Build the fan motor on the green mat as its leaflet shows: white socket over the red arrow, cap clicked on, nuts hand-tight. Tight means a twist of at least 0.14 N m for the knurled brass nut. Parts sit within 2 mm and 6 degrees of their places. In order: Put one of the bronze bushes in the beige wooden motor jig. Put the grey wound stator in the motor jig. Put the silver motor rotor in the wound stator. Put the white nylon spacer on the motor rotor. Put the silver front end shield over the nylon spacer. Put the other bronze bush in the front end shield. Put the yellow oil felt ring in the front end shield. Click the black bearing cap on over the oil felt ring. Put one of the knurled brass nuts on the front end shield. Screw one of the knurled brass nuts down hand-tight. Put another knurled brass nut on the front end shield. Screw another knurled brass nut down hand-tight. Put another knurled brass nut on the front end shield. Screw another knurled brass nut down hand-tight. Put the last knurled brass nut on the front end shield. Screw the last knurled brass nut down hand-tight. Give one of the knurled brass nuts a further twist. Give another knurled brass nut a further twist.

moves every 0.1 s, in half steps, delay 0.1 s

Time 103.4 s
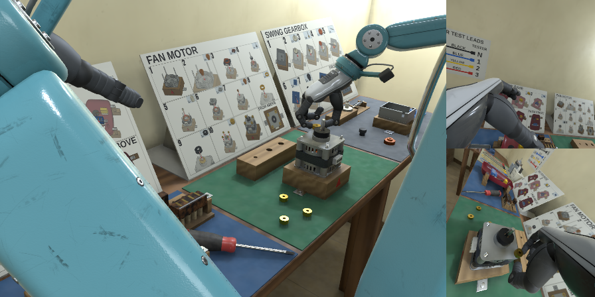C526 R554596474500600500401500485010t518530606i517565608m507543574e642529458 L468530343533550580589513456096t515512623i521394624m504394625e522562280

R486500454
R509500457
R526500478
R528498515
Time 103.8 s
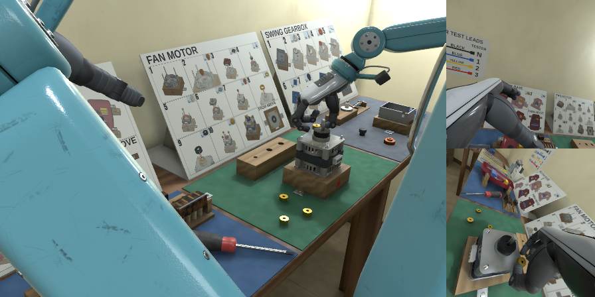C526 R555596468500600500401500485010t518529606i517565608m507543574e645529458 L468530342533550580589513456096t515512623i521394624m504394625e522562280

R514500546
R491500543e478498506
R473502520e469502506
R469500481
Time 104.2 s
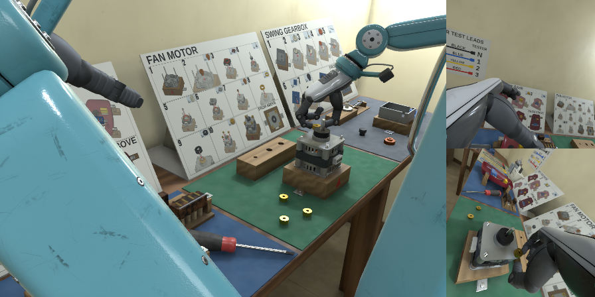C526 R554596474500600500401500485010t518530606i517565608m507543574e642528459 L468530343533550580589513456096t515512623i521394624m504394625e522562280

R486500454
R509498457
R527500476
R527500517
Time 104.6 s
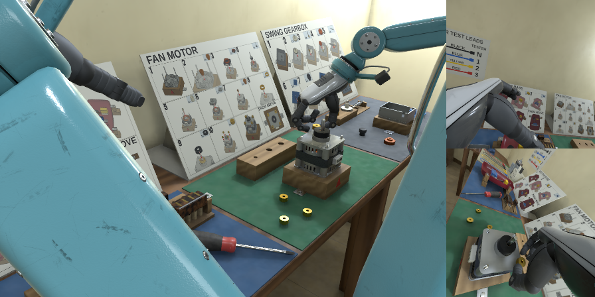C526 R554596467500600500401500485010t517529607i517565608m507543574e645528458 L468530343533550580589513456096t515512623i521394624m504394625e522562280

R514500546
R492500544
R473502520
R468500480
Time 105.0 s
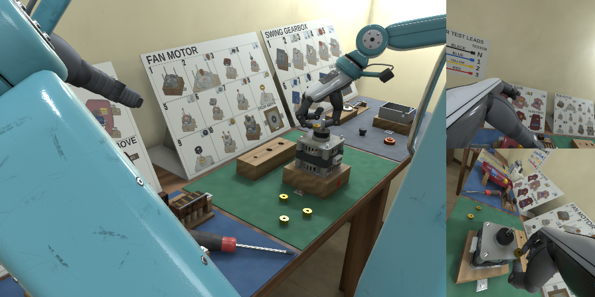C526 R554596474500600500401500485010t518530606i517565608m507543574e642528459 L468530343533550580589513456096t515512623i521394624m504394625e522562280

R484500453
R509498457
R527500476
R528500515
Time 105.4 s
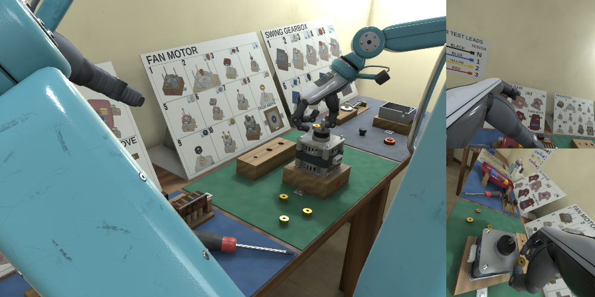C526 R554596467500600500401500485011t517528607i517565608m507543574e645528458 L468530343533550580589513456096t515512623i521394624m504394625e522562280

R514500546
R502500547
R502502530500500500500
hold
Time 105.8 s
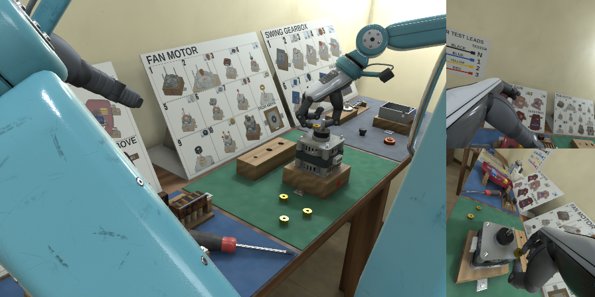C526 R557596475500600500401500485010t518530606i517565608m507543574e645528459 L468530343533550580589513456096t515512623i521394624m504394625e522562280

hold
hold
R481500492
R467502482
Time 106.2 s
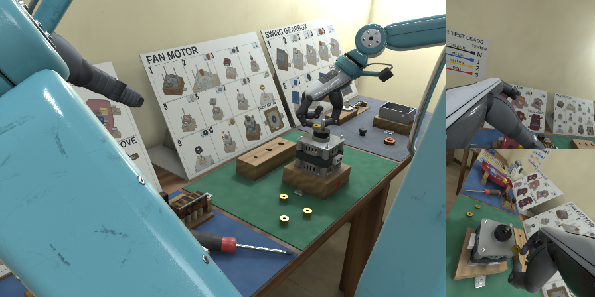C526 R555596474500600500401500485010t518530606i518565608m507543574e644528459 L468530342533550580589513456096t515512623i521394624m504394625e522562280

R474502463
R496500452e511494501
R521500466
R529498493
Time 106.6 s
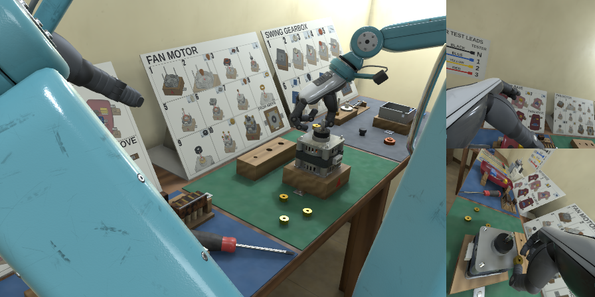C526 R554596468500600500401500485011t516528607i518565608m507543574e644528459 L468530343533550580589513456096t515512623i521394624m504394625e522562280

R523500533
R503502549
R481502535
R469500499
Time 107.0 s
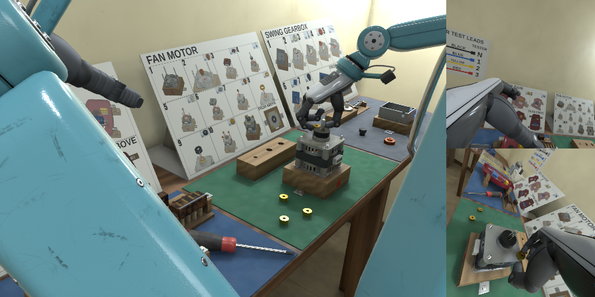C526 R555597474500600500401500485010t518529606i517565608m507543574e643528459 L468530343533550580589513456096t515512623i521394624m504394625e521562280

R476498464
R497498451
R521500466
R528500495
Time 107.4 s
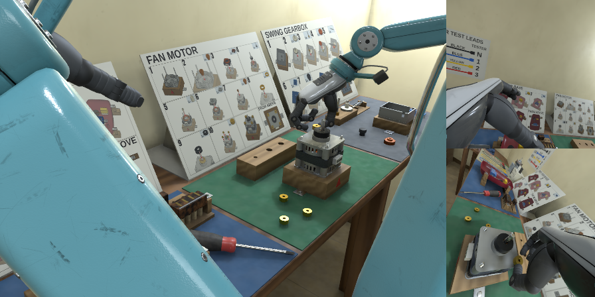C526 R554596467500600500401500485010t517529607i517565608m507543574e645528459 L468530343533550580589513456096t515512623i521394624m504394625e521562280

R521500532
R503502549
R481502535
R468500501
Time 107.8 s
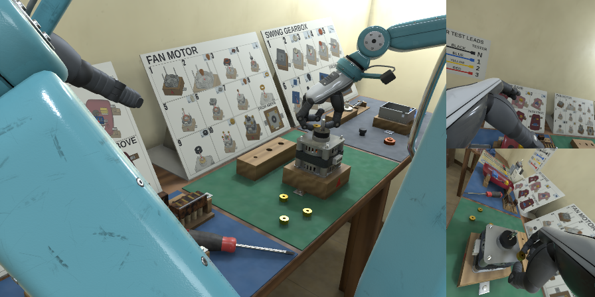C526 R556596474500600500401500485010t518529606i517565608m507543574e643528459 L468530342533550580589513456096t515512623i521394624m504394625e521562280

R476500464
R497498451
R521500466
R529500493
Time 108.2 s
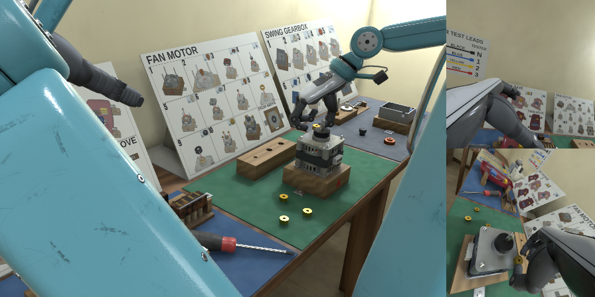C526 R554596468500600500401500485011t517528607i517565608m507543574e645528458 L468530343533550580589513456096t515512623i521394624m504394625e521562280

R523500533
R503500549
R481500535
R469500499
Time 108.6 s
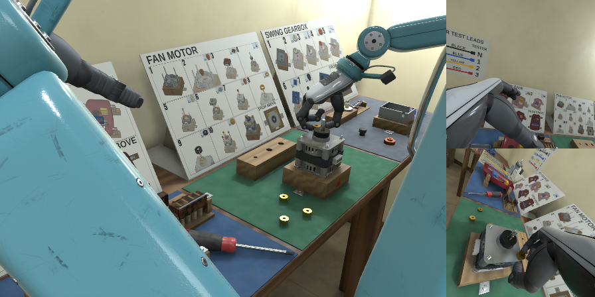C526 R555596474500600500401500485010t518529606i517565608m507543574e643528459 L468530342533550580589513456096t515512623i521394624m504394625e521562280

R476500464e487500502
R495500450
R518500467
R530498496
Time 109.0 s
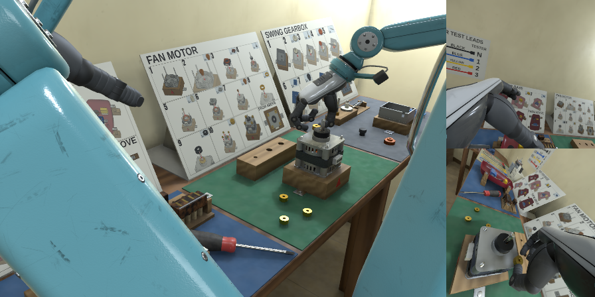C526 R554597468500600500401500485011t517528607i517565608m507543574e644528459 L468530343533550580589513456096t515512623i521394624m504394625e522562280

R523500533
R504500548
R481500535
R468502501
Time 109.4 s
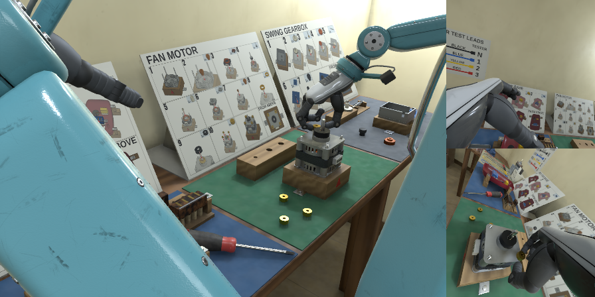C526 R556596474500600500401500485010t518529606i517565608m507543574e643527459 L468530342533550580589513456096t515512623i521394624m504394625e522562280

R476500464
R497498451
R521500466
R528498495
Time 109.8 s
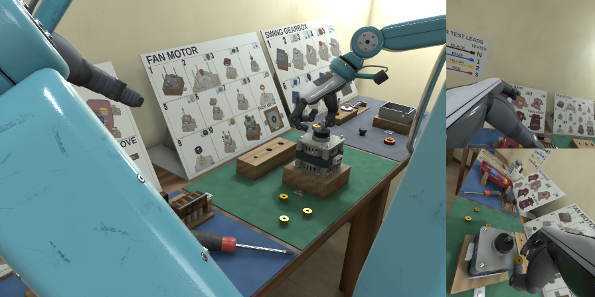C526 R554596468500600500401500485011t517528607i517565608m507543574e644528459 L468530343533550580589513456096t515512623i521394624m504394625e522562280

R523500533
R503502549
R483502536
R468500501
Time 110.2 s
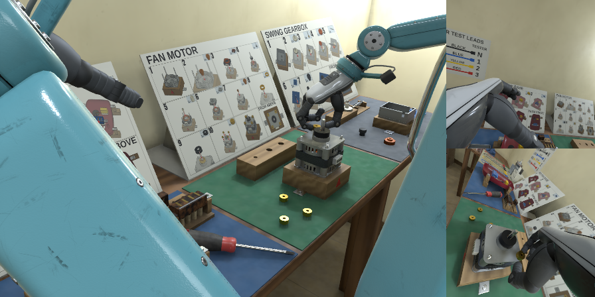C526 R556596474500600500401500485010t518529606i517566608m507543574e643528459 L468530342533550580589513456096t515512623i521394624m504394625e522562280

R476500464
R495500450
R521500466t501501500
R529498493t503502499e527484501
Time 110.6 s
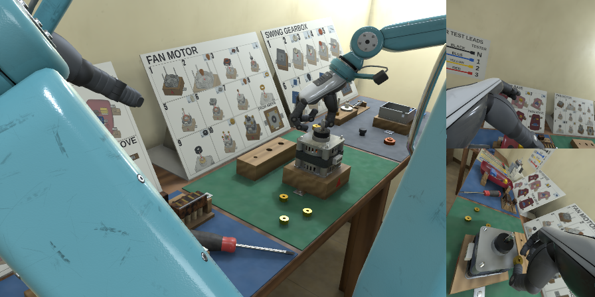C526 R554597468500600500401500485011t516528607i517565608m507543574e644528459 L468530343533550580589513456096t515512623i521394624m504394625e522562280

R523500533
R506500551t500501500
R501502544
hold
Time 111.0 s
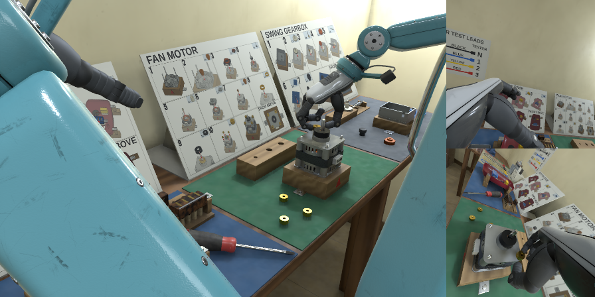C526 R557596475500600500401500485010t518529607i517565608m507543574e644526459 L468530342533550580589513456096t515512623i521394624m504394625e522562280

Ri500499500
hold
R496500498
R481502494
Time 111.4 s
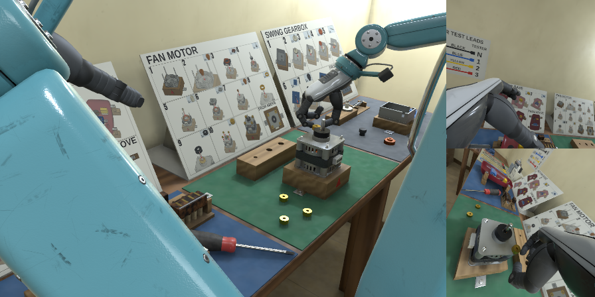C526 R557596475500600500401500485009t518530607i518564608m507543574e644526459 L468530342533550580589513456096t515512623i521394624m504394625e522562280

R467502482
R475500462
R497500451
R521500466t502501499
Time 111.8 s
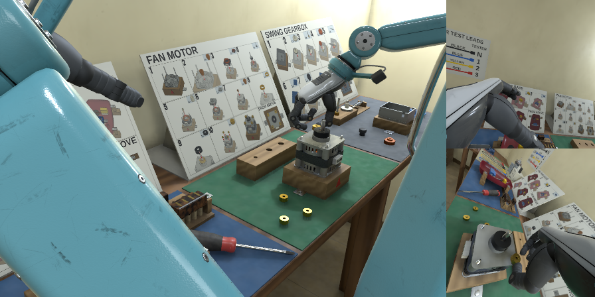C526 R553597471500600501401501485011t514528608i518564608m507543574e643527459 L468530343533550580589513456096t515512623i521394624m504394625e522562280

R529498493t504502498
R523500533
R503502549t500501500
R481502535
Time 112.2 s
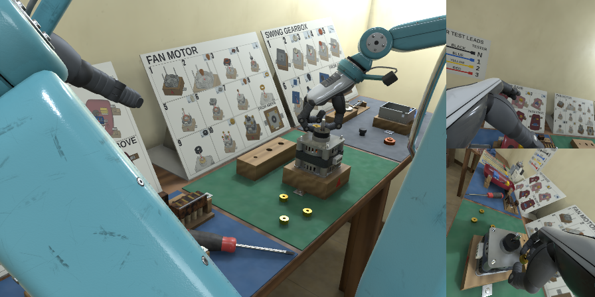C526 R556596471500600500401500485011t518529606i517567609m507543574e645527459 L468530342533550580589513456096t515512623i521394624m504394625e522562280

R468502501t499500500
R476498464
R497498451
R521500466t502501500
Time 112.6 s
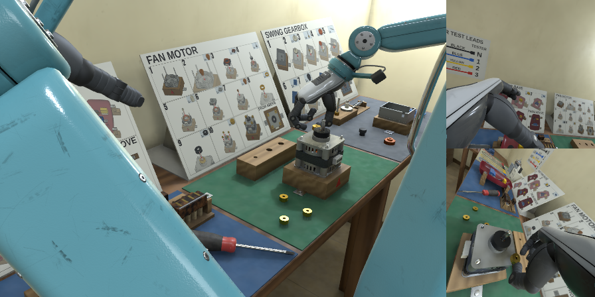C526 R553597470501600500401501485012t514527607i517564608m507543574e643528459 L468530343533550580589513456096t515512623i521394624m504394625e522562280

R529500493t504502499
R523500533
R503500549
R480500537
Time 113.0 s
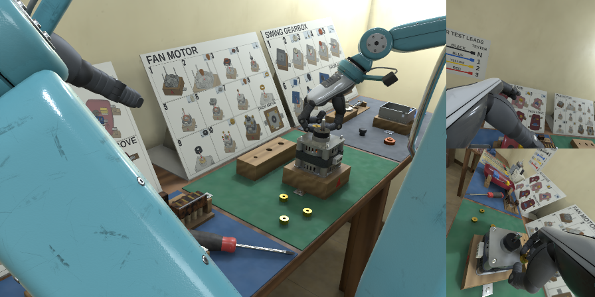C526 R556596473500600500401500485011t518529606i517566609m507543574e645527459 L468530342533550580589513456096t515512623i521394624m504394625e522562280

R468502501t499500500e469502506
R476500464
R497498451
R521500466
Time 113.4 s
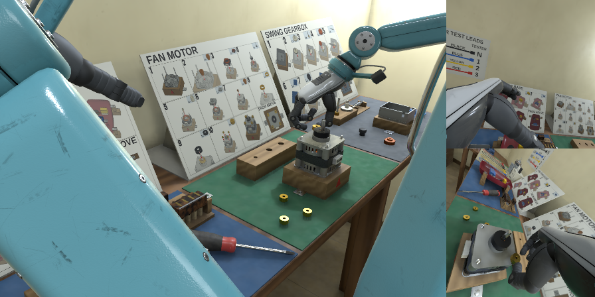C526 R553597470500600500401500485012t514527607i517564608m507543574e643527459 L468530343533550580589513456096t515512623i521394624m504394625e521562280

R531498494t504503499
R521500532
R503500549t501501500
R480500537
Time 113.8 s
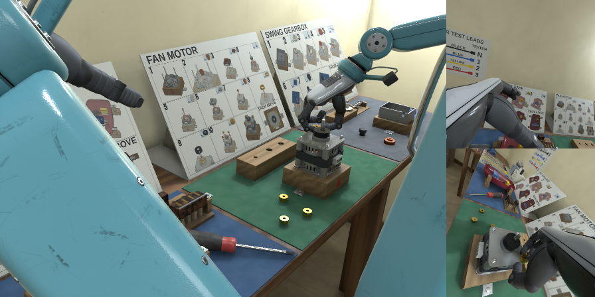C526 R556596473500600500401500485010t518530607i517566609m507543574e645526459 L467530342533550580589513456096t515512623i521394624m504394625e522562280

R468502501
R476500464
R497498451
R521500466
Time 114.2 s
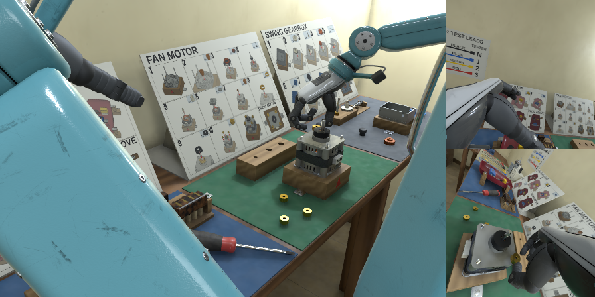C526 R553597471500600501401501485011t515528608i517564608m507543574e643527459 L468530343533550580589513456096t515512623i521394624m504394625e521562280

R530498496t503502498
R521500532
R501500548
R481500535t499500500
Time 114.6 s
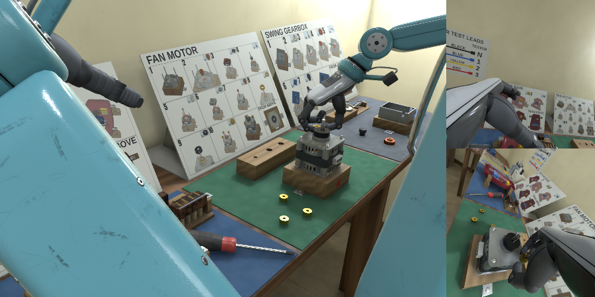C526 R556596471500600500401500485011t518529606i517567609m507543574e645526459 L468530342533550580589513456096t515512623i521394624m504394625e522562280

R470502502
R475500466
R497498451
R521500466t502501500
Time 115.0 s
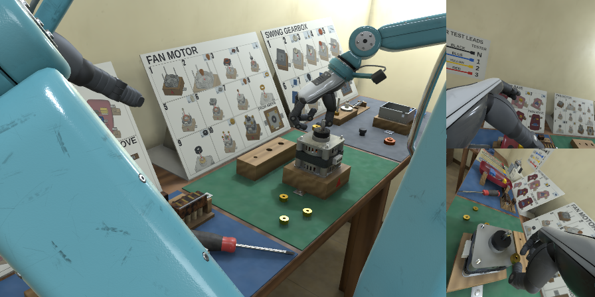C526 R553596471500600501401500485011t514528607i517564608m507543574e643527459 L468530343533550580589513456096t515512623i521394624m504394625e521562280

R529500493t504502499
R521500532
R503500549
R480500537
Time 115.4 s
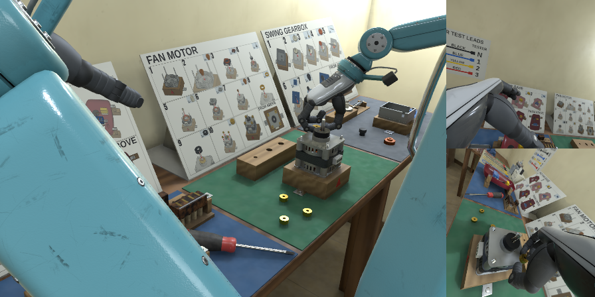C526 R556596473500600500401500485010t518529606i517566609m507543574e645526459 L467530342533550580589513456096t515512623i521394624m504394625e522562280

R468502501e469502506
R476500464
R497498451
R522500464
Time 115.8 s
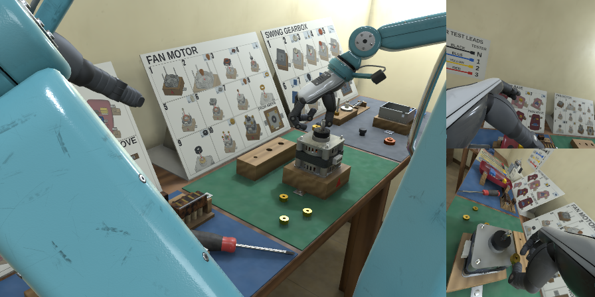C526 R553597470500600501401500485011t513527607i517564608m507543574e643526460 L468530343533550580589513456096t515512623i521394624m504394625e521562280

R531500489
R521498532
R505500550
R503502545i500498499
